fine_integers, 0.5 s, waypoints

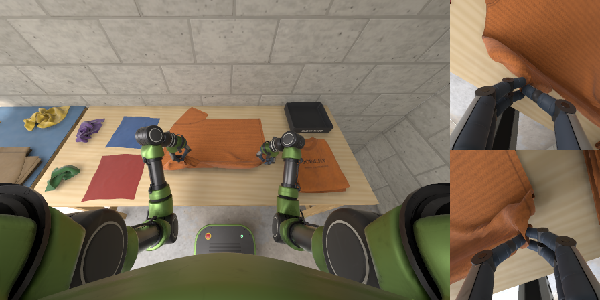R 496 -222 88, -1 0 -100, -37 -93 0, 0, tips 0 -7 142, 12 8 144, -12 8 144. L 471 213 173, 0 0 -100, 54 -84 0, 0, tips 0 4 141, 12 -7 144, -12 -7 144. Base. Head 0 58. Camera 102 0 832, 53 0 -85, 0 -100 0
49593,-22205,8782,30841,-5892,-90,0,0,-734,14172,1152,765,14384,-1151,784,14449,47148,21285,17291,-30148,-8790,-11,0,0,396,14114,1151,-666,14408,-1152,-654,14410,0,0,0,1,10114

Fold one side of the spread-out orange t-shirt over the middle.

52393,-22204,8982,30860,-5826,11,0,0,930,13280,1151,-522,13792,-1151,-604,13821,53548,21486,17691,-30174,-8667,53,0,0,-1070,13309,1151,616,13800,-1151,681,13789,-5,-45,0,4,10116
